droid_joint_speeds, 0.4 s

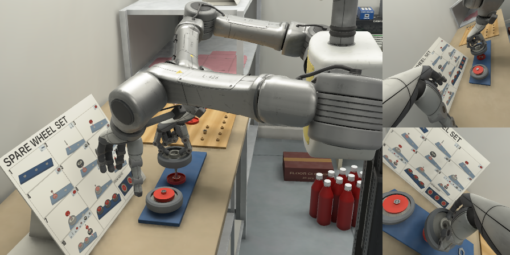R joints 101 25 -85 106 -114 85 -74, 492 92 103, -5 -2 -100, 100 -1 -5, 15, tips 16 29 122, 18 72 123, 7 48 67, -11 46 60. L joints 57 112 -51 121 124 -51 -22, 501 444 231, 0 0 -100, -71 70 0, 104, tips 9 10 133, 25 -112 135, 6 -113 135, -11 -113 131. Torso joints 653. Base. Camera 186 1227 708, 20 -89 -41, -98 -20 -4

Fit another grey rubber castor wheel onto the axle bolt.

[0.00, -0.02, 0.00, 0.00, -0.01, 0.00, 0.00, 0.99, 0.000, 0.000, 0.000, 0.000, 0.000, 0.000, 0.000, 0.000, 0.000, 0.000, 0.000, 0.000, 0.00, 0.00, 0.00, 0.00, 0.00, 0.00, 0.00, 0.00, 0.000, 0.000, 0.000, 0.000, 0.000, 0.000, 0.000, 0.000, 0.000, 0.000, 0.000, 0.000, 0.000, 0.000, 0.000, 0.000]
